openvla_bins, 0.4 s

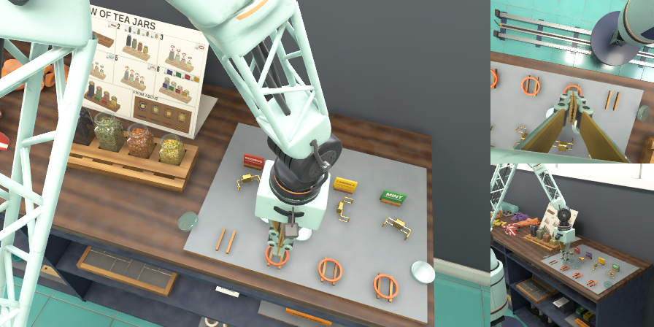R 77 182 837, -4 62 78, -97 -21 12, 0. Base. Camera 1656, 4 -62 -78

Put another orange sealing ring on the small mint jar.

127 139 142 128 128 128 0 128 128 128
